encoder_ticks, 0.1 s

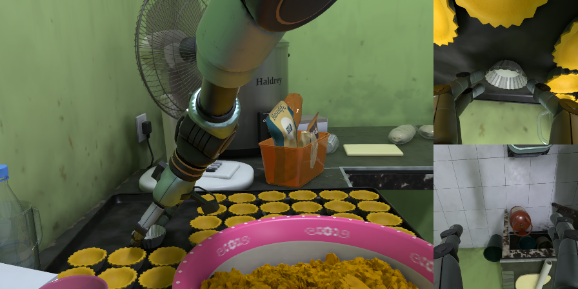R joints 27 0 88 0 -115 -90, 544 -237 982, 0 0 -100, 0 100 0, 126, tips 0 -75 146, 12 74 147, -12 74 147. L joints -28 62 71 26 -39 3, 298 766 854, 20 56 -81, -98 19 -10, 63, tips 0 41 145, 12 -40 146, -12 -40 147. Torso joints 834. Camera -350 526 1158, 96 16 -22, 15 -99 -5
2357,2048,3044,2048,743,1023,126,0,-75,146,12,74,147,-12,74,147,1727,2750,2859,2348,1604,2084,63,0,41,145,12,-40,146,-12,-40,147,834

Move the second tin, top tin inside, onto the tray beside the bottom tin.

2357,2048,3044,2048,743,1023,126,0,-75,146,12,74,147,-12,74,147,1731,2749,2858,2349,1597,2084,64,0,41,145,12,-40,146,-12,-39,147,834
